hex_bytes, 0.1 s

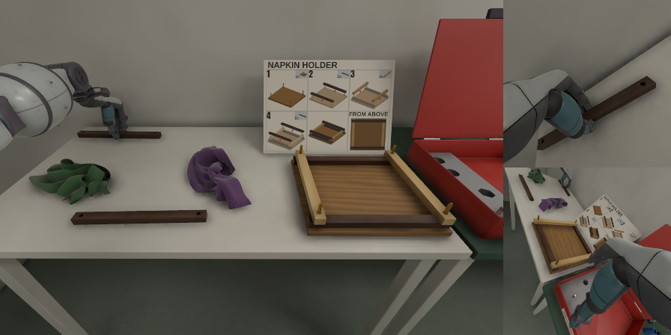R 553 203 336, 0 100 1, -64 -1 77, 119, tips 21 -12 152, 30 128 154, 6 128 155. L -494 410 806, 0 100 0, -3 0 -100, 21, tips 22 -36 154, 30 -78 155, 6 -78 155. Base. Head 0 35. Camera 432, 0 58 81, 100 0 0

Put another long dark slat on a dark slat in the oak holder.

8008008008008008000008008008008008008008008008008058007BB800800800F9380D7B37E17FA82A7ED80081C7F5800800800800800
